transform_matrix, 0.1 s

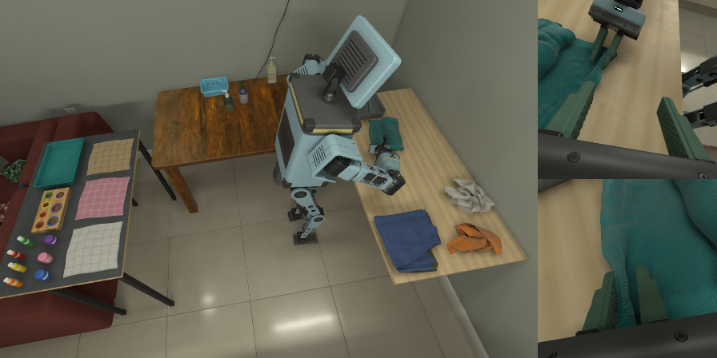R 446 132 817, 20 79 -58, 97 -24 1, 19. L 390 291 971, 0 -80 -59, -100 -1 0, 65. Base. Camera -337 -923 2207, 5 55 -83, 99 -15 -4
right matrix: 0.127 0.971 0.203 0.446 0.564 -0.239 0.791 0.132 0.816 0.013 -0.578 0.817; gripper: 0.019
left matrix: 0.008 -1.000 0.005 0.390 -0.594 -0.009 -0.805 0.291 0.805 0.003 -0.594 0.971; gripper: 0.065
base: 0.000 0.000 0.000

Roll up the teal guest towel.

right matrix: 0.133 0.971 0.198 0.444 0.568 -0.239 0.787 0.131 0.812 0.008 -0.584 0.814; gripper: 0.015
left matrix: 0.008 -1.000 0.005 0.390 -0.594 -0.009 -0.805 0.291 0.805 0.004 -0.594 0.971
